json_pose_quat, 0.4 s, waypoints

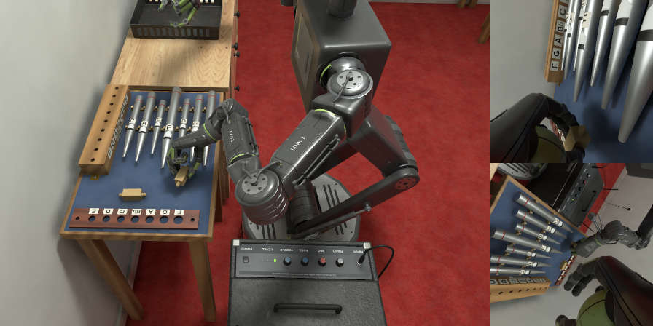R 456 -161 1109, 82 28 -51, -53 71 -47, 35, tips 15 22 124, 24 72 125, 6 72 125, -10 40 66, -21 39 59. L 446 194 849, 27 53 -80, -90 44 -1, 19, tips 15 -30 124, 24 -63 125, 6 -63 125, -10 -40 62, -21 -40 56. Base. Camera 356 858 1717, -8 -61 -79, -99 11 1
{"right": {"position": [0.456, -0.161, 1.109], "rotation": [0.493, -0.378, 0.781, -0.063], "gripper": 0.035, "thumb": [0.015, 0.022, 0.124], "index": [0.024, 0.072, 0.125], "middle": [0.006, 0.072, 0.125], "ring": [-0.010, 0.040, 0.066], "little": [-0.021, 0.039, 0.059]}, "left": {"position": [0.446, 0.194, 0.849], "rotation": [0.272, -0.504, 0.804, 0.161], "gripper": 0.019, "thumb": [0.015, -0.030, 0.124], "index": [0.024, -0.063, 0.125], "middle": [0.006, -0.063, 0.125], "ring": [-0.010, -0.040, 0.062], "little": [-0.021, -0.040, 0.056]}, "base": [0.000, 0.000, 0.000]}

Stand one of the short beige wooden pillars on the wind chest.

{"right": {"ring": [-0.010, 0.041, 0.066]}, "left": {"position": [0.477, 0.145, 0.890], "rotation": [0.178, -0.544, 0.815, 0.090], "gripper": 0.004, "thumb": [0.016, -0.044, 0.120], "index": [0.023, -0.056, 0.123], "middle": [0.006, -0.056, 0.122], "ring": [-0.010, -0.040, 0.059], "little": [-0.021, -0.041, 0.053]}}
